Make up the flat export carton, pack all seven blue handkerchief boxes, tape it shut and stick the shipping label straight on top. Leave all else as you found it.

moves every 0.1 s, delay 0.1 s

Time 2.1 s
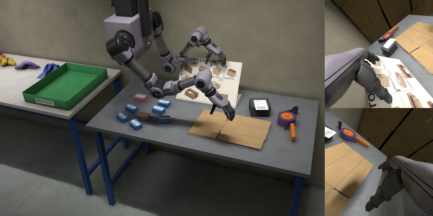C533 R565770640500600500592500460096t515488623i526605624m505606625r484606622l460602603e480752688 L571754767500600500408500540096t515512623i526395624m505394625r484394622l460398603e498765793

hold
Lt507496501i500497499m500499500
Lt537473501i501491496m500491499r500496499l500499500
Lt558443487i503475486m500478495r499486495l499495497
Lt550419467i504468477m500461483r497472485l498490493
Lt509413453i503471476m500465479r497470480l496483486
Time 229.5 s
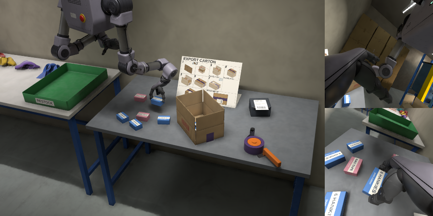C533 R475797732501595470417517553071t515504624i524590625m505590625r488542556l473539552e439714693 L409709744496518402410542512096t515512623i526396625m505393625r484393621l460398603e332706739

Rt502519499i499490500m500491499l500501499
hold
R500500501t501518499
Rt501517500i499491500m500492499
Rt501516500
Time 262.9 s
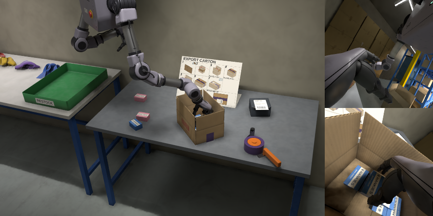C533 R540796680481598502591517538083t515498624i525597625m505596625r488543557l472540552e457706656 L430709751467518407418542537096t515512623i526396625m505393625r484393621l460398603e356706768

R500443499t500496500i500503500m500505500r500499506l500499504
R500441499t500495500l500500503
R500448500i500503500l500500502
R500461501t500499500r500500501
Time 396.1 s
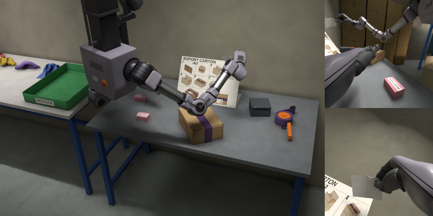C533 R597732742504552585519416550000t515542623i521553625m505552625r488543556l472540551e531757642 L452794738494563422415538537030t556396575i530357597m505347602r480355597l456378585e376789732

R469473541503488500500 L516491541513499497500
R467481542503487500500 L517489544514499497500
R463486543503486499500 L518485548515498497500
R462490543502486498500 L517482549515497497500
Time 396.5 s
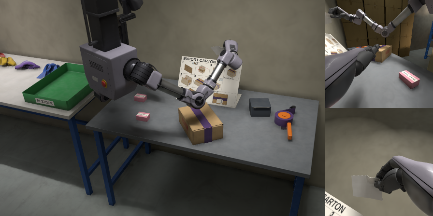C533 R583722758489548587510414549000t515542623i521553625m505552625r488543556l472540551e531756659 L459790756497576435416533543030t556396575i530357597m505347602r480355597l456378585e383787747

R460492541502486498500 L515478549515497497500
R458492539501486498500 L515475551515497496500
R458492536501486498500 L514472551515497496500
R458492534501486497500 L512469550515496496500
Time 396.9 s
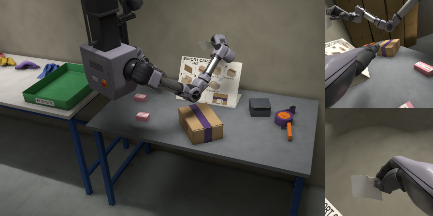C533 R563718776472547584496412548000t515542623i521553625m505552625r488543556l472540551e525754679 L466780780504589455415527546030t556396575i530357597m505347602r480355597l456378585e392779766

R458492531500487496500 L510467547514496497500
R457492528500488496500 L509465546514496497500
R458492525499488496500 L507463544513495497500
R458492523499488496500 L505460543513495496500
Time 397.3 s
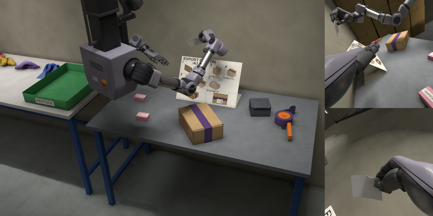C533 R548716787462548579485412546000t515542623i521553625m505552625r488543556l472540551e520751689 L469768798509595471414522546030t556396575i530357597m505347602r480355597l456378585e396772776

R459492520499489496500 L502460541513495496500
R463494517499491496500 L501463536511496497500
R471494512499493496500 L500471527508496498500
R480496508499495497500 L500479518506497498500
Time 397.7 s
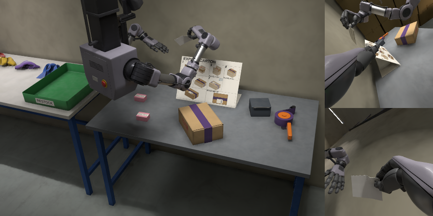C533 R531713794454552572473414544000t515542623i521553625m505552625r488543556l472540551e514748699 L470752815515598488412518543030t556396575i530357597m505347602r480355597l456378585e400761787

R490498503 L500489510
R496500501
hold
hold
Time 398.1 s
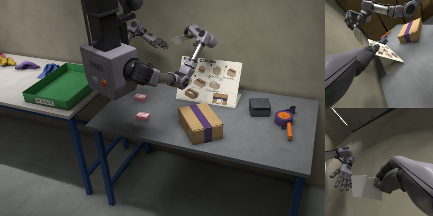C533 R527712795452553570470415544000t515542623i521553625m505552625r488543556l472540551e511747702 L470748819516598492411518542030t556396575i530357597m505347602r480355597l456378585e401757790

hold
B499501495
B495502486
B490503475
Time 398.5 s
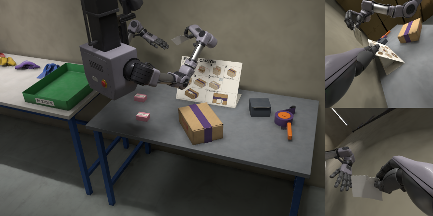C533 R528712794453553571471415544000t515542623i521553625m505552625r488543556l472540551e511747700 L472748818516598492412518544030t556396575i530357597m505347602r480355597l456378585e402757790

B486504464
B482506453
B478507443
B475509436
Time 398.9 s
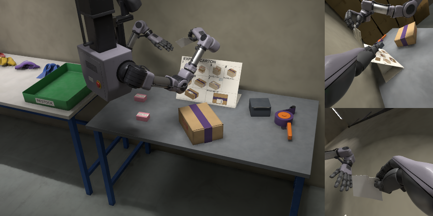C533 R534712779461553575475415547000t515542623i521553625m505552625r488543556l472540551e508747690 L480748809515598490417518552030t556396575i530357597m505347602r480355597l456378585e407757789

B473510429
B471511423
B470511419
B468512416
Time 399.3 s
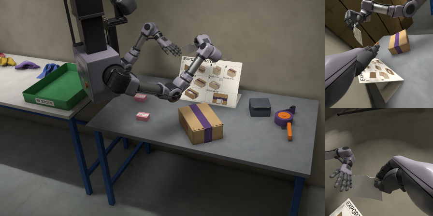C533 R541712748477553582485415551000t515542623i521553625m505552625r488543556l472540551e498747668 L495748788512598487429518568030t556396575i530357597m505347602r480355597l456378585e419757784

B468512416
B468512415
B469511417
B471511421
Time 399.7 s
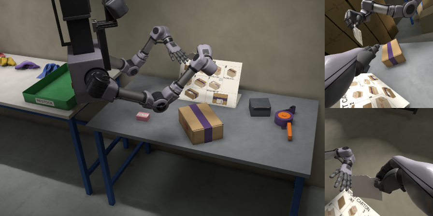C533 R542712711497553585498415553000t515542623i521553625m505552625r488543556l472540551e481747643 L506748761509598485448518583030t556396575i530357597m505347602r480355597l456378585e431757775

B472510427
B475509434
B478508442
B481506450
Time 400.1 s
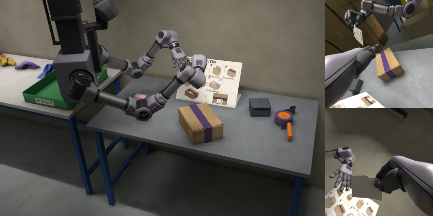C533 R534712677516553583510415552000t515542623i521553625m505552625r488543556l472540551e457747623 L511748734505598483468518593030t556396575i530357597m505347602r480355597l456378585e442757763

B485505460
B489504471
B493502482
hold
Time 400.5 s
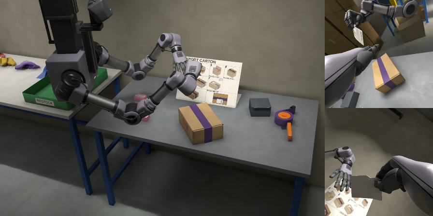C533 R529712665523553582514415551000t515542623i521553625m505552625r488543556l472540551e448747618 L511748724504598483476518595030t556396575i530357597m505347602r480355597l456378585e445757759

hold
hold
hold
hold
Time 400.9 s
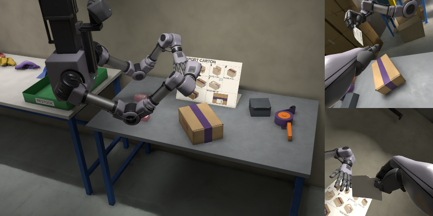C533 R529712664524553581515415551000t515542623i521553625m505552625r488543556l472540551e447747617 L511748723504598483476518595030t556396575i530357597m505347602r480355597l456378585e445757758

hold
hold
R500501500
R501507500 L500504500
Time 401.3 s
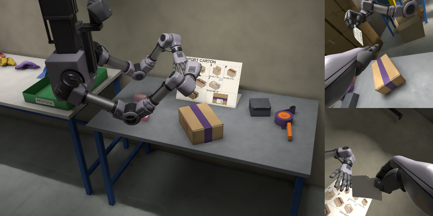C533 R529712664524553581515415551000t515542623i521553625m505552625r488543556l472540551e447747617 L511748723504598483476518595030t556396575i530357597m505347602r480355597l456378585e445757758

R502516501 L500509501
R503530502500499500500 L499516502
R504540504 L498521503500499500500
R503549504500499500500 L498525504
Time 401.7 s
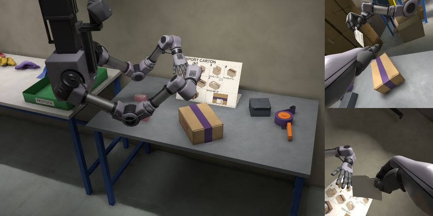C533 R530721665523553582514415551000t515542623i521553625m505552625r488543556l472540551e445749617 L511753724504598483476518595030t556396575i530357597m505347602r480355597l456378585e443759759

R501550505500499500500 L497527504500499500500
R500553505499498500500 L497528505500499500500
R498551505 L496527505
R496549505500499500500 L497525505500499499500
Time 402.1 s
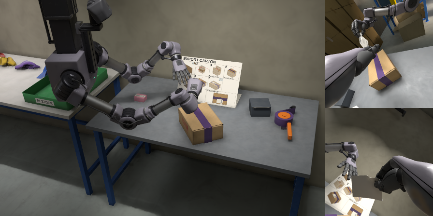C533 R530741667522553582513415552000t515542623i521553625m505552625r488543556l472540551e442754618 L509764725504598482475518595030t556396575i530357597m505347602r480355597l456378585e437763760

R495545505 L496524504501499499500
R495535504500499501500 L496518503501499500500
R497523502 L498512502
R499511501 L500505502
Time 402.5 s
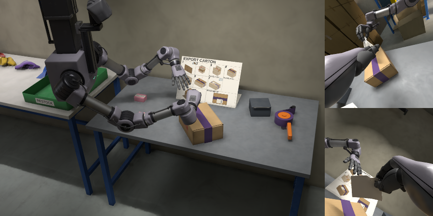C533 R528758669521553582513415551000t515542623i521553625m505552625r488543556l472540551e438759619 L508772727505598483473517595030t556396575i530357597m505347602r480355597l456378585e432767762

hold
hold
hold
hold
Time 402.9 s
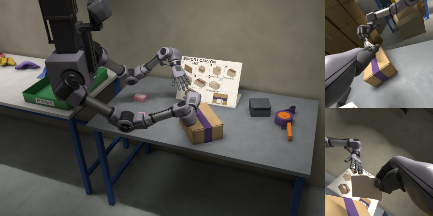C533 R528760669520553582513415552000t515542623i521553625m505552625r488543556l472540551e438760619 L508773727505598483473517595030t556396575i530357597m505347602r480355597l456378585e431768762

hold
hold
R501499500
hold
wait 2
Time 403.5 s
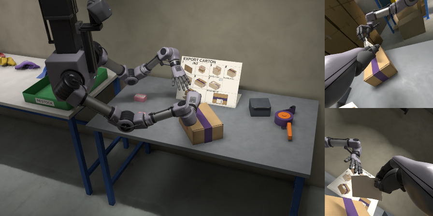C533 R528759669520553582513415552000t515542623i521553625m505552625r488543556l472540551e438759619 L508773727505598483473517595030t556396575i530357597m505347602r480355597l456378585e431768762

R499510500
R500520500
R500531499
R500536497
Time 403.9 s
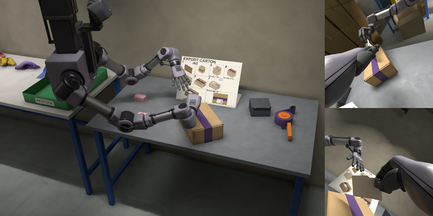C533 R528765669520553582513415552000t515542623i521553625m505552625r488543556l472540551e438759619 L508773727505599483473517595030t556396575i530357597m505347602r480355597l456378585e431768762

R499538493
R498532489 L500501499
R497525488 L500503498
R497521489500499500500 L501507496
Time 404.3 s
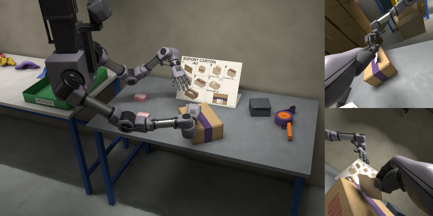C533 R528779666520553582513415551000t515542623i521553625m505552625r488543556l472540551e439758616 L508773727505598483473517595030t556396575i530357597m505347602r480355597l456378585e431768762

R498515491 L502512492
R499511493 L504517488
R499508494 L504520485
R498509494 L503521485
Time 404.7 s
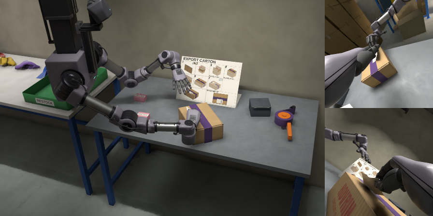C533 R527785662520553583512415551000t515542623i521553625m505552625r488543556l472540551e442755613 L509779723505598483473517595030t556396575i530357597m505347602r480355597l456378585e431770758

R498508494 L503521486
R499507494 L504520487
R499506496 L503516489
R499505497 L502512491
